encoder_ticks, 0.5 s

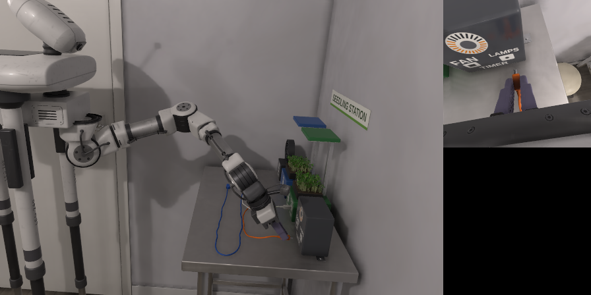R joints -22 108 108 91 -71 -58 -76, 894 -205 55, 60 -4 -80, -5 -100 0, 12. Torso joints 607. Camera 657 -1081 612, 4 95 -32, 100 -2 5
1801,3277,3275,3078,1238,1383,1182,12,607

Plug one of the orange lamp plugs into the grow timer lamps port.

1813,3248,3273,3002,1227,1397,1246,0,607
